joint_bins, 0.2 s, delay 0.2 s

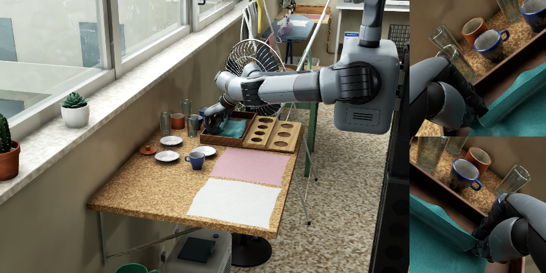R joints 12 58 -21 105 46 -58 29, 587 -340 37, -4 7 -100, 100 5 -3, 0, tips 13 46 123, 24 50 125, 6 55 126, -13 48 121. L joints 79 8 -77 56 -132 62 -107, 596 -181 39, -2 -7 -100, -100 5 2, 0, tips 7 -48 120, 23 -38 120, 6 -58 128, -13 -47 121. Torso joints 735. Base. Camera 91 1618 794, 27 -88 -39, -96 -29 0

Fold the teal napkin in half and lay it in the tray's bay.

128 127 128 127 128 130 127 0 128 128 128 128 128 128 128 128 128 128 128 128 128 127 128 126 128 127 127 0 128 128 128 128 128 128 128 128 128 128 128 128 128 128 128 128
